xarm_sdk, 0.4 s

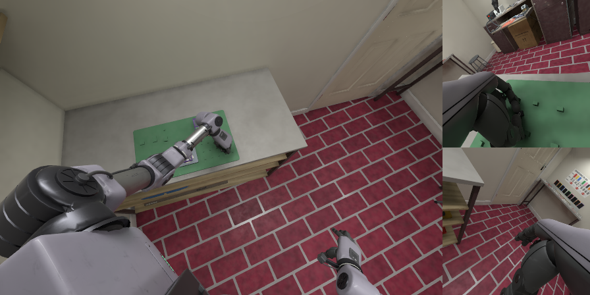R 428 -319 131, 0 0 -100, 100 0 0, 96, tips 15 -12 123, 26 105 124, 5 106 125, -16 106 122, -40 102 103. L 454 278 9, -5 -2 -100, -28 96 0, 0, tips 15 -36 109, 21 -54 110, 5 -44 72, -11 -40 64, -27 -38 58. Base. Head 45 68. Camera 201 40 889, 27 27 -92, 70 -71 0
right.set_servo_cartesian([428.4, -318.9, 130.7, -179.8, 0.1, 89.9])
right.set_gripper_position(850)
right.move_thumb(15.0, -12.0, 123.1)
right.move_index(25.9, 105.5, 124.4)
right.move_middle(5.0, 106.2, 125.3)
right.move_ring(-16.1, 106.2, 121.7)
right.move_little(-39.7, 102.0, 103.2)
left.set_servo_cartesian([454.4, 278.1, 8.6, -180.0, -3.0, -163.5])
left.set_gripper_position(0)
left.move_thumb(15.3, -36.3, 108.6)
left.move_index(21.5, -54.0, 109.5)
left.move_middle(5.0, -43.6, 72.4)
left.move_ring(-11.3, -39.9, 64.5)
left.move_little(-27.1, -37.6, 58.0)
base.move(0.0, 0.0, 0.0)
head.move(44.5, 67.6)

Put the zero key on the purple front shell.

right.set_servo_cartesian([428.3, -318.9, 130.8, -179.8, 0.1, 89.9])
right.move_thumb(15.0, -11.9, 123.1)
right.move_index(25.9, 105.4, 124.4)
right.move_ring(-16.1, 106.2, 121.8)
left.set_servo_cartesian([451.1, 280.0, 29.5, -179.9, -2.9, -160.3])
left.move_thumb(16.2, -41.6, 106.0)
left.move_index(21.5, -49.7, 106.9)
left.move_middle(5.0, -43.6, 68.4)
left.move_ring(-11.3, -39.9, 60.4)
left.move_little(-27.1, -37.5, 55.0)
base.move(0.1, -0.1, 0.0)
